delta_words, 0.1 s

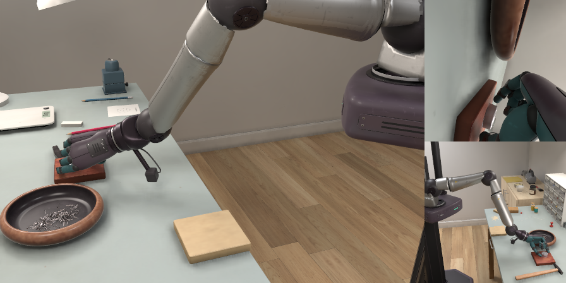R -325 451 876, -61 50 61, -70 0 -71, 32, tips 15 14 124, 15 80 125, 6 43 74, -10 40 66, -22 39 60. Camera 481, 0 41 91, 100 0 0

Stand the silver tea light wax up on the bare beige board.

R right 0 close 6t500506500i500494500m500500500r500500500l500500500
